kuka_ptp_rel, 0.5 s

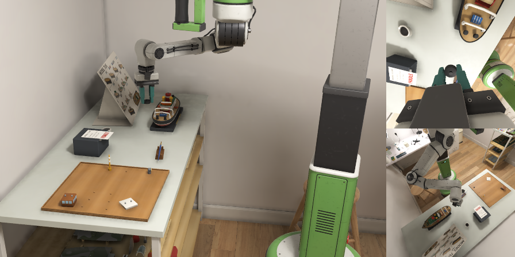R joints 73 73 -104 131 68 -91 109, 721 -89 1026, 0 0 -100, -76 -65 0, 29. Torso joints 575. Base. Camera -148 1606 1692, 33 -86 -39, -93 -37 2

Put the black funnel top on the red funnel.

PTP_REL {A1 9.52, A2 1.47, A3 2.76, A4 -10.39, A5 2.69, A6 2.68, A7 -21.44}
GRIP(26.6)
